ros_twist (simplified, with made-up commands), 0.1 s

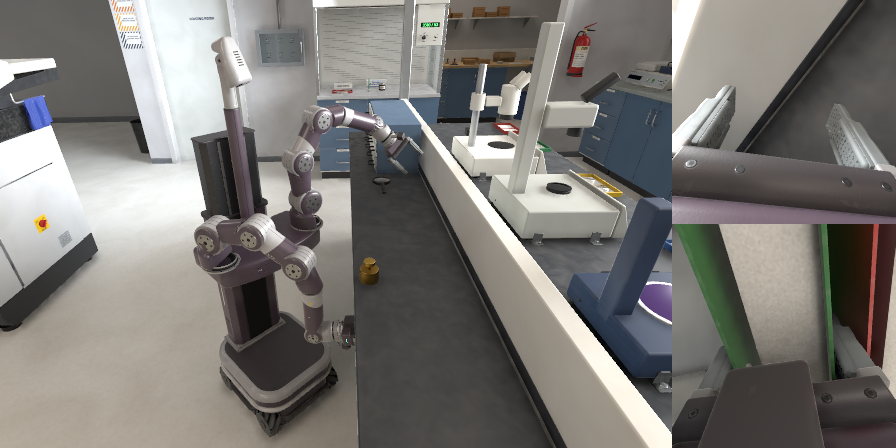R 526 101 648, 78 61 16, 62 -79 0, 78. L 226 635 1014, 52 50 -69, -15 -74 -65, 94. Camera 1100 -621 1536, -64 60 -48, 69 72 -2

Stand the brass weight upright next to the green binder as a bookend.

right_twist: {linear: {x: -0.131, y: -0.103, z: 0.001}, angular: {x: 0.00, y: 0.00, z: 0.00}}
right_gripper: {position: 0.087}
left_twist: {linear: {x: 0.000, y: 0.000, z: 0.000}, angular: {x: 0.00, y: 0.00, z: 0.00}}
left_gripper: {position: 0.094}
